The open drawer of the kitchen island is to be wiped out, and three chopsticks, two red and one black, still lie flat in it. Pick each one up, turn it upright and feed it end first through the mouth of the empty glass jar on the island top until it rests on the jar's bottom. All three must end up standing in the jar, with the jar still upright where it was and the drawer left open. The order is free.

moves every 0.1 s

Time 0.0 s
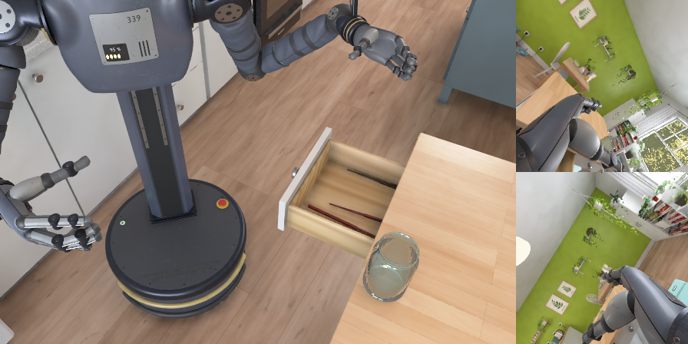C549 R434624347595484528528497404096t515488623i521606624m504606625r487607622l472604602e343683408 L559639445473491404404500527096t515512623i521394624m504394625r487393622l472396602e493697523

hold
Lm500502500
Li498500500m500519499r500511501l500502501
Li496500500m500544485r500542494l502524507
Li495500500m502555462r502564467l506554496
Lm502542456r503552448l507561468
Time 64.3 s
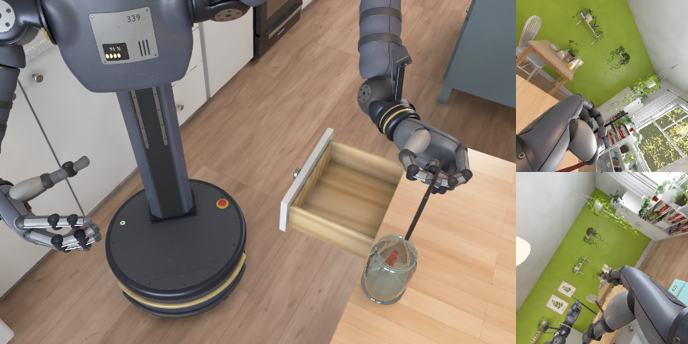C549 R433624347595484528528497404096t515488623i521606624m504606625r487607622l472604602e343683408 L554622346465498406406501535000t518463606i519448608m506455562r489457556l478458551e547585465

L502533501
L503541502e506521487
L504544503e505524484
L504544504e504524485
L504542504e503524486
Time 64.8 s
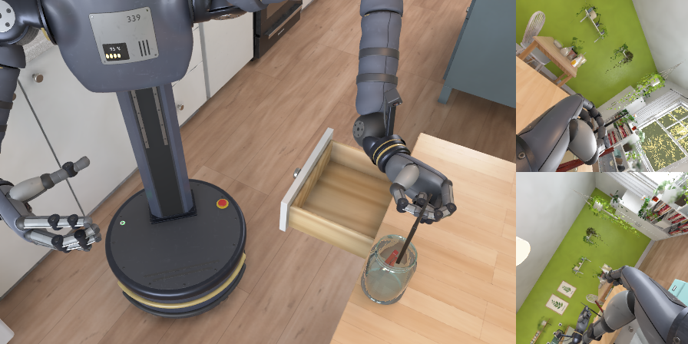C549 R434625347595484528528497404096t515488623i521606624m504606625r487607622l472604602e343683408 L556645347465497406406500535000t518463606i519448608m506455562r489457556l478458551e550597458

L504532503e502519488
L503523502
L501514501
L500508501
L501503501
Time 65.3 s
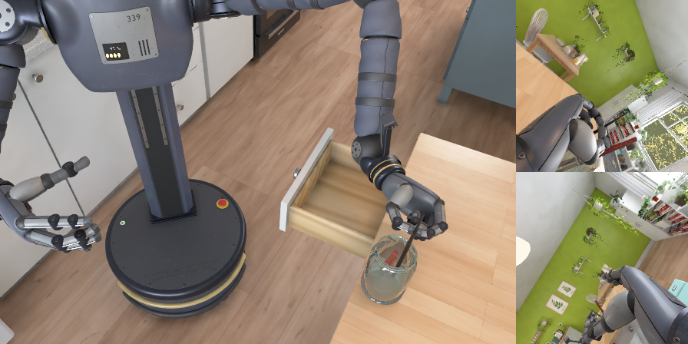C549 R434624347595484528528497404096t515488623i521606624m504606625r487607622l472604602e343682409 L557657348465497406406501535000t518463606i519448608m506455562r489457556l478458551e550604454

hold
hold
hold
L499500500t501498499i501504498
L500501500t500500501i500501500
L501500502t500502500i500498500
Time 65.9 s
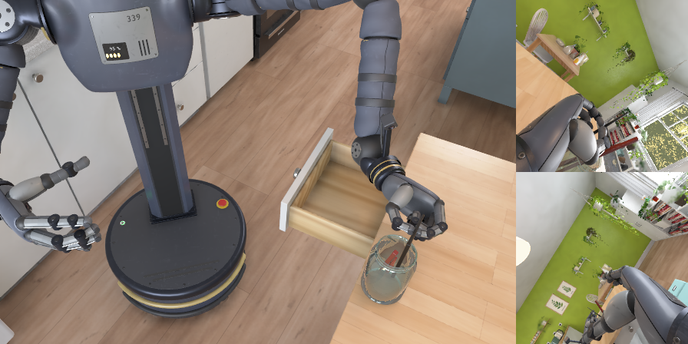C549 R433624347595484528528497404096t515488623i521606624m504606625r487607622l472604602e343682409 L557657348465497406406500535000t518463606i519448608m506455562r489457556l478458551e550604454

L502498505t500503500i500497500
L503495509t500504500i500495500
L504491514t499510500i498488500m500501504r500501502l501502502
L507484521t498516501i497481499m500502507r500502506l500501503
L510479527t498516502i497480499m500501508r500501505l501502505e508491537
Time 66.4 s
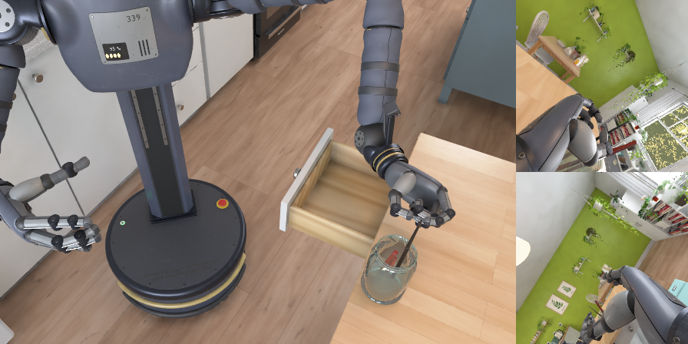C549 R434625347595484528528497404096t515488623i521606624m504606625r487607622l472604602e343682409 L560653354465497406406500535013t517474607i517436608m506456566r490459558l478459553e553602462

L512476533t498511501m500501507e507490545
L513475536t498504500m500500505r500500502
L511477534t499501499r500500502l500500502
L509480529t501500499e500495540
L507485522m500500501r500500502l500500502e497492525
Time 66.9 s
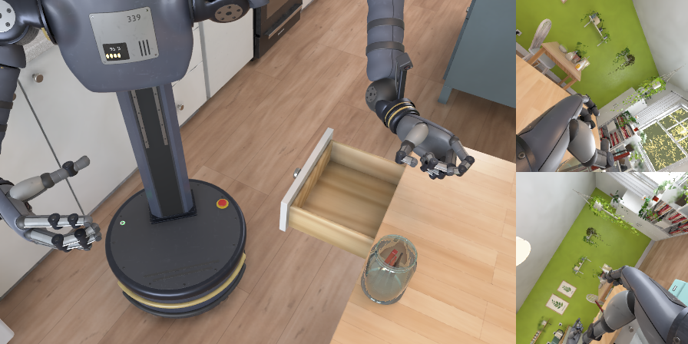C549 R434624347595484528528497404096t515488623i521606624m504606625r487607622l472604602e343683408 L566641372465497406406500535029t515484607i516422607m506457573r490459563l478460557e556598487

L505489514r500500502e496491515
L503494507e498496507
Lr500501501l501500501e499498502
hold
Lr500501501
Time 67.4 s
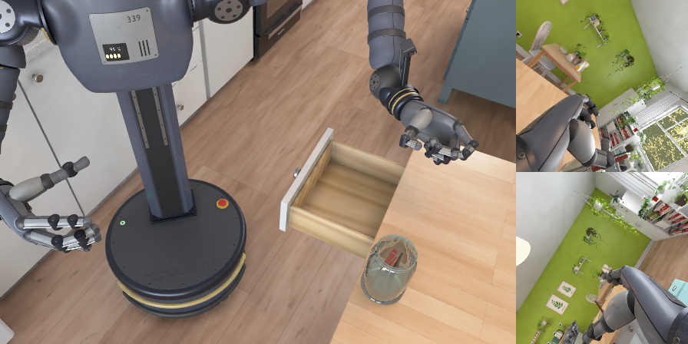C549 R434625347595484528528497404096t515488623i521606624m504606625r487607622l472604602e343683408 L568638376465497406406500535029t516484607i516422607m506457574r490460565l479461559e555596492

hold
hold
hold
hold
hold
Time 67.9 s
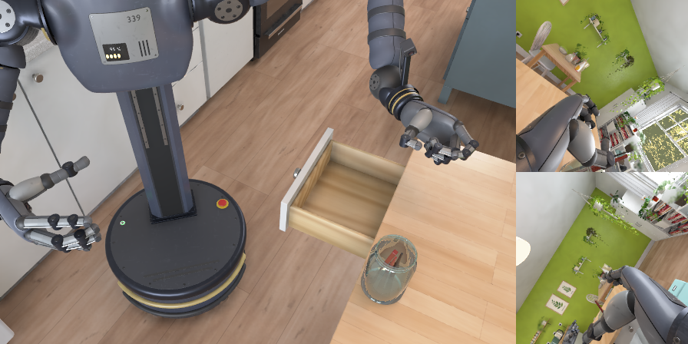C549 R434624347595484528528497404096t515488623i521606624m504606625r487607622l472604602e343683408 L568638376465497406406500535029t516484607i516422607m506457574r490460566l479461559e555596492

hold
hold
hold
hold
hold
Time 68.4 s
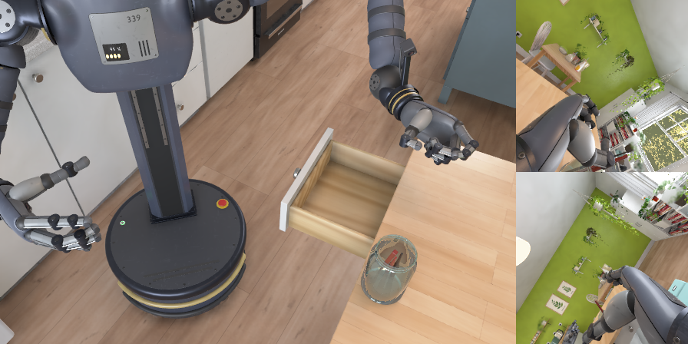C549 R434624347595484528528497404096t515488623i521606624m504606625r487607622l472604602e343683408 L568638376465497406406500535029t516484607i516422607m506457574r490460566l479461559e555596492

done
